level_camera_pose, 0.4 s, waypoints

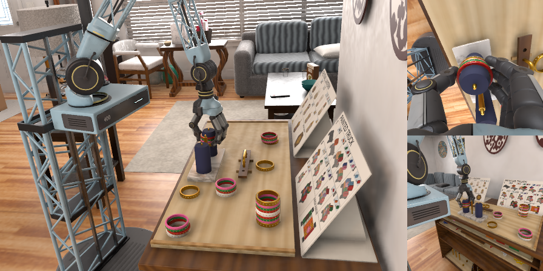R -21 617 1393, 1 100 0, 89 -1 -46, 65, tips 0 -47 176, 30 29 178, 0 42 178, -30 32 177. Base. Camera 723, -3 40 92, 100 7 0
R495654598501600500589499454065t500500500i500500500m500500500r500500500 B500500500

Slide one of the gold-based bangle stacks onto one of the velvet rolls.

R495664598501600500589499454051t500515498i500489497m500490499r500498499
